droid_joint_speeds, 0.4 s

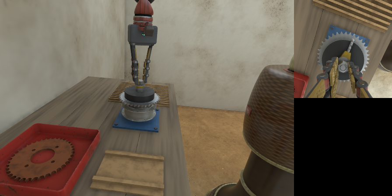R joints -16 26 30 78 1 46 71, 645 174 175, 0 1 -100, -83 -55 0, 22. Torso joints 290. Camera 465 744 356, 23 -89 -40, -96 -28 6

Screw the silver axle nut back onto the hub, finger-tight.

[0.00, 0.01, -0.01, -0.01, -0.01, 0.01, 2.12, 0.87, 0.000]
